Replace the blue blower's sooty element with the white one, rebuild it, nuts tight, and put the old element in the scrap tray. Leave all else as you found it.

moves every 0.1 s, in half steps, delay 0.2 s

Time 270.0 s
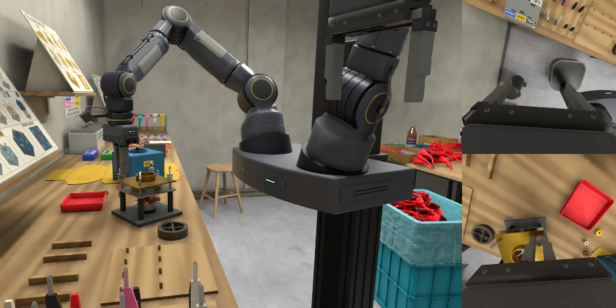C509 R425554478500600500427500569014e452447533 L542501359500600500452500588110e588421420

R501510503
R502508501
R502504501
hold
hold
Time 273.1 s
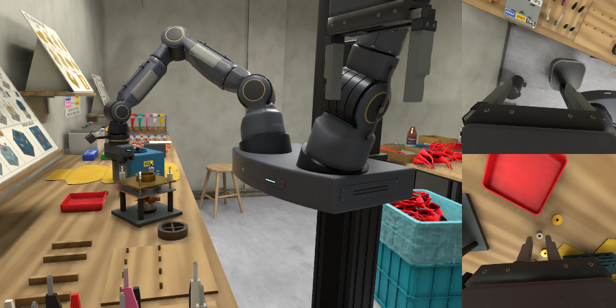C509 R409573521500600500427500569026e450458556 L542501359500600500452500588110e588421420

hold
hold
hold
R503498499
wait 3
R502514501
R502530501
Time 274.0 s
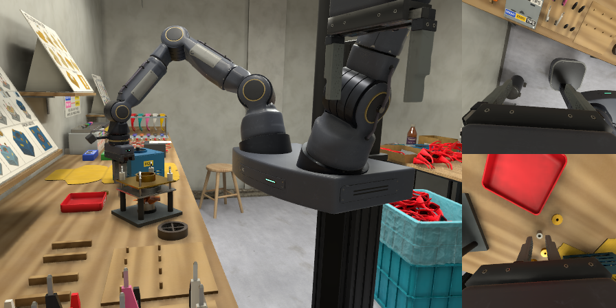C509 R409573521500600500427500569026e450458556 L542501359500600500452500588110e588421420

R502538501
R500532500
R502524501
R502514501
R502506501
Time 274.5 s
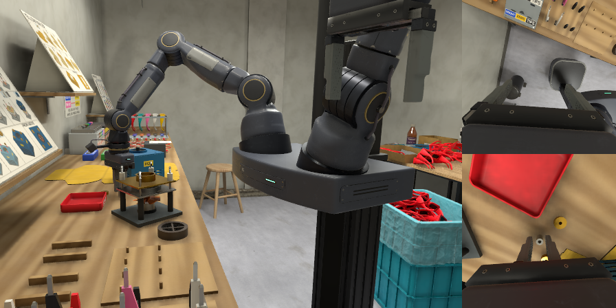C509 R409580521500600500427500569026e447462555 L542501359500600500452500588110e588421420

hold
hold
R502500501500500500474
hold
hold
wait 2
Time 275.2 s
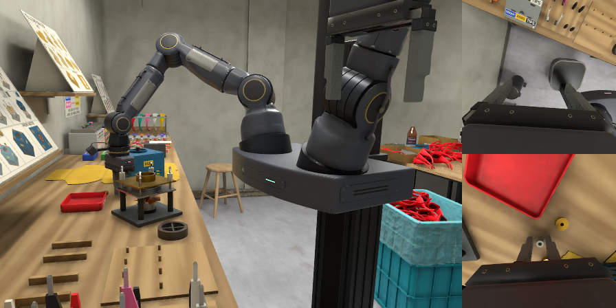C509 R409582520500600500427500569020e446464554 L542501359500600500452500588110e588421420

hold
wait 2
R502478501
R503458499
R505444491
R513438481
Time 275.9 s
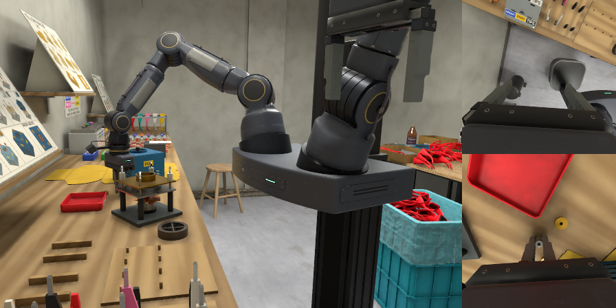C509 R409580521500600500427500569014e447463554 L542501359500600500452500588110e588421420

R522426463
R529416449
R532408441e535448485
R534408440
R539416433
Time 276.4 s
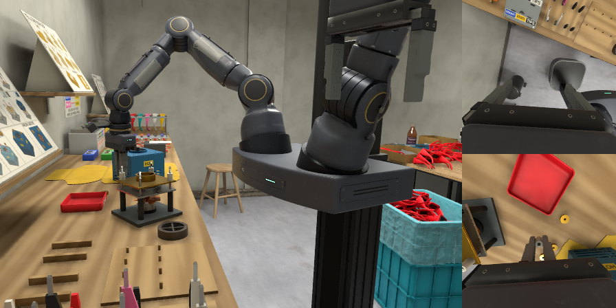C509 R413562512500600500427500569014e454451553 L542501359500600500452500588110e588421420

R542426426
R547448417
R550468410
R554486403
R555494401e483506447
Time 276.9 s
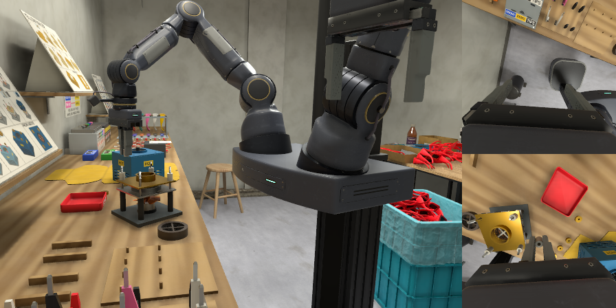C509 R424544493500600500427500569014e461440547 L542501359500600500452500588110e588421420

R555498401e480510444
R554500405
R545500418
R536500436
R521502465
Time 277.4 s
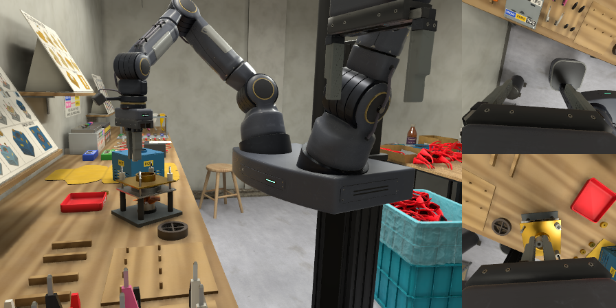C509 R437543468500600500427500569014e458441532 L542501359500600500452500588110e588421420

R512504485
R503504497
hold
hold
hold
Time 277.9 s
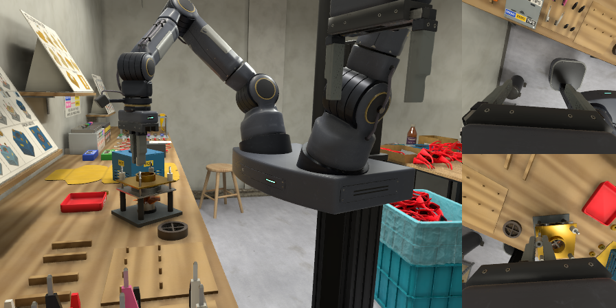C509 R441544461500600500427500569014e457442525 L542501359500600500452500588110e588421420

hold
hold
hold
R501500503
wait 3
R501500503
R502504505
R502508505
R503510503
R501510503
R501510503
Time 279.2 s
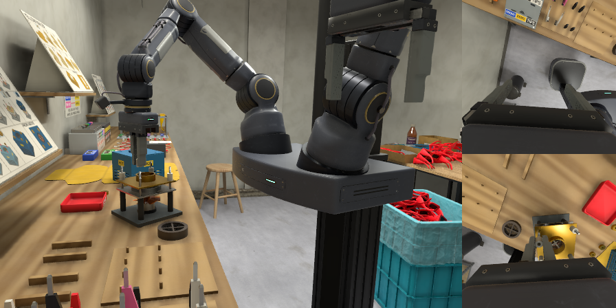C509 R441545462500600500427500569014e457442525 L542501359500600500452500588110e588421420

R501512503
R502512501
R502510501
R501510503
R501510503
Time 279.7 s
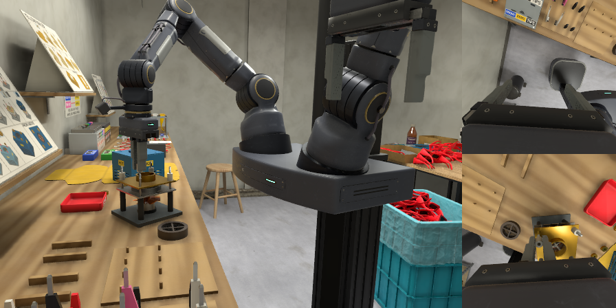C509 R441548462500600500427500569014e456443524 L542501359500600500452500588110e588421420

R501512503
R501512503
R502510501
R502510501
R502510501
